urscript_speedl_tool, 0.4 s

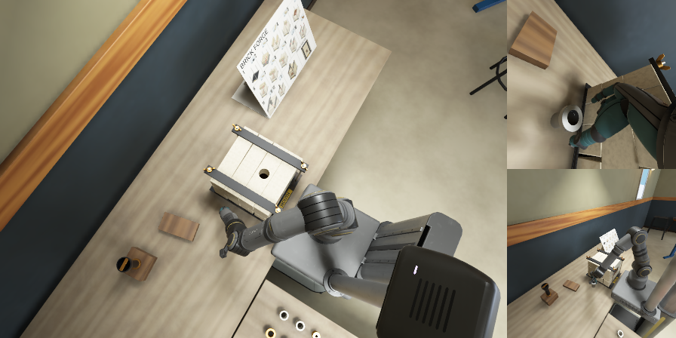R -78 1149 140, 15 98 10, -56 0 83, 48, tips 13 -2 104, 13 81 105, 6 37 62. Base. Camera 1243, 0 96 27, 100 0 0

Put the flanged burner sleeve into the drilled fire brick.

speedl(in_tool([0.001, 0.000, 0.001, -0.01, -0.01, 0.02]), a=5)
rq_move(103)
set_thumb([0.000, 0.000, 0.000])
set_index([0.000, 0.000, 0.000])
set_middle([0.000, 0.000, 0.000])
set_base([0.000, 0.000, 0.000])
